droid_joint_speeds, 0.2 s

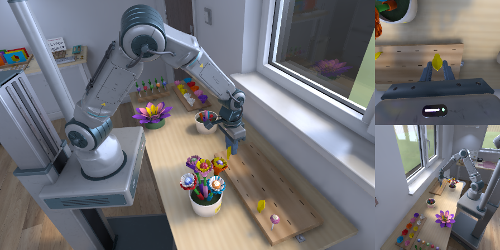R joints 18 36 31 112 -29 38 9, 532 54 99, 3 1 -100, -37 93 0, 27. Torso joints 519. Base. Camera 410 -601 704, -4 81 -59, 100 -1 -9

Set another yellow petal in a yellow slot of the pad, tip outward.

[0.20, -0.31, 0.54, 0.30, 0.02, 0.17, -0.92, 0.76, 0.000, 0.000, 0.000, 0.00]
